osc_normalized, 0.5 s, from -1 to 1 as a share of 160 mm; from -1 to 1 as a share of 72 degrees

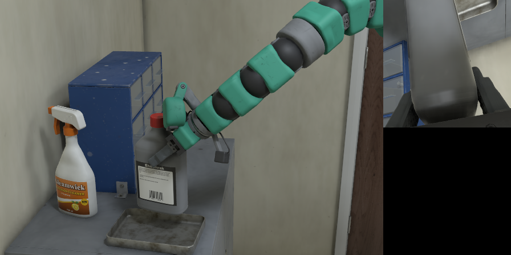R 721 327 1083, 72 -21 -67, 27 96 -1, 57. Camera 488 1411 1547, 14 -93 -34, -99 -15 -1

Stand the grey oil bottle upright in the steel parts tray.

[0.026, 0.191, -0.266, 0.003, 0.000, 0.007, 0.14]
